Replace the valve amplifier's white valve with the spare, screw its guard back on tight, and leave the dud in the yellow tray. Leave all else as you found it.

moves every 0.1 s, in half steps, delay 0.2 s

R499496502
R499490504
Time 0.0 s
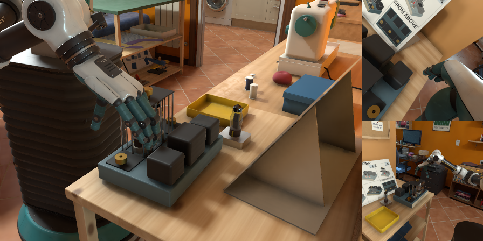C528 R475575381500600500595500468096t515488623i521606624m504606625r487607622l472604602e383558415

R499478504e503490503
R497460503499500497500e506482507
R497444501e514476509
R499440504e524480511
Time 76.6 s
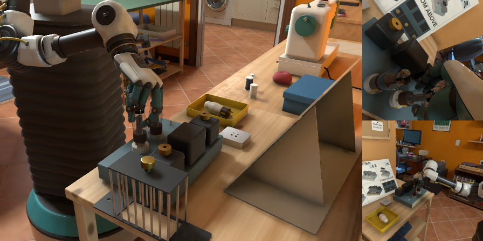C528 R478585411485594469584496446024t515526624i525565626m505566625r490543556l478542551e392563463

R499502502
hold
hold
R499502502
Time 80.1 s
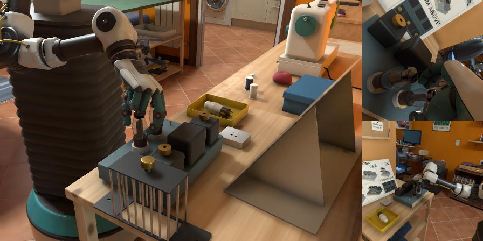C528 R478588411485594469584496446053t514513624i524581625m506580625r490541560l478540554e392564464

R499486502t500506500i500495500m501495499r500499504l501499503
R499468502t500505500
R499444502t500501500i500499500m500499500
R500424500t500508499i499496499m500496499r500500499
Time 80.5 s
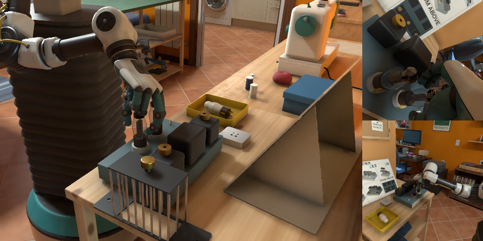C528 R478588411485594469584496446049t515515624i524579625m506579626r490541564l478539558e392564464

R503424480506508502500t500501500i500499500m500499500r499500500
R510438444514522503500t501512498i499493499m500494498r500500499l500501499
R518458415520532503500t500498501i500500501m500500501r500500501l500501500
R523474404522538499500m500501501
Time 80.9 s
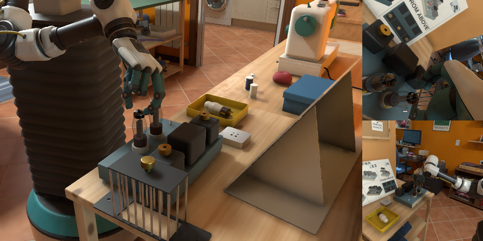C528 R478575409484594470583497445037t515521624i524574625m506574625r490540565l479539559e394559458

R521488403518538496500l500500501
R518496400515540488500i500501500
R515502401511540481500
R511508406505536474500
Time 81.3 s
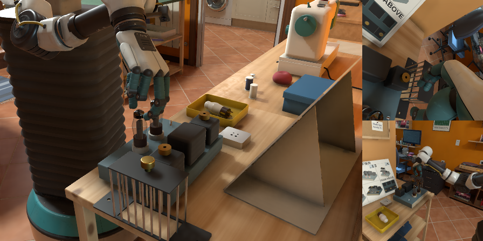C528 R483570391479597489567507426038t515520625i524574626m506574625r490540566l479539559e414550456

R509512412500534470500
R505514427500528472500
R502508460
hold
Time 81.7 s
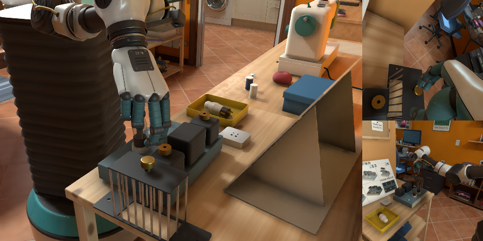C528 R486572372493600500547504412039t515520625i523574626m506574625r490540566l478539560e427538455

R499496502496502499500
hold
R497496503498500499500
hold
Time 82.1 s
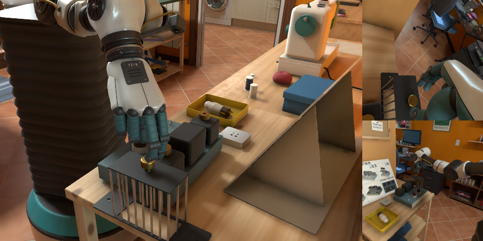C528 R487573367500600501541501409039t515520625i523574626m506574625r490540566l478539560e430534454

hold
hold
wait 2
R495494507
hold
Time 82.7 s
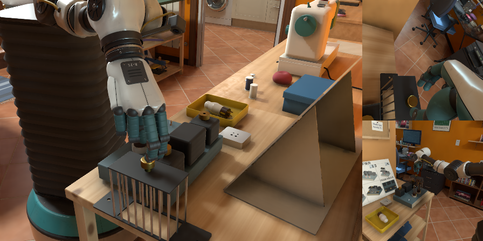C528 R487573366500600500541500409039t515520625i523574626m506574625r490540566l478539560e430535454

hold
hold
R499512504
R496528505
R496534505
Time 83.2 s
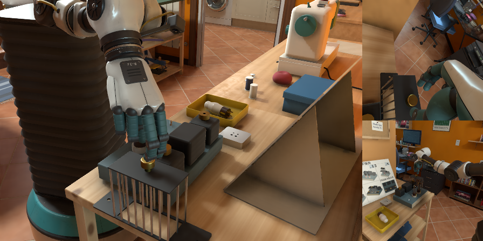C528 R487573367500600500541500409039t515520625i523574626m506574625r490540566l478539560e429535454

R497528503
R498524506
R498520506
R498510506
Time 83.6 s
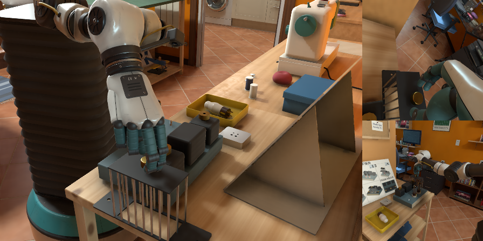C528 R487580367500600500541500409039t515520625i523574626m506574625r490540566l478539560e429537455

hold
hold
Rt500506500i500494500m500495500
hold
Rt500506500i500494500m500495500
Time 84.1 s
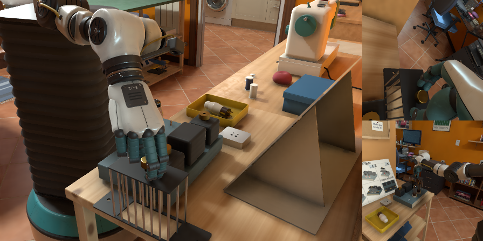C528 R487583367500600500541500409039t515520625i523574626m506574625r490540566l478539560e430537455

Rt500506500i500494500m500495500
Rt500505500i500494500m500495500
R497498503t500506500i500494500m500495500
Rt500506500i500494500m500495500
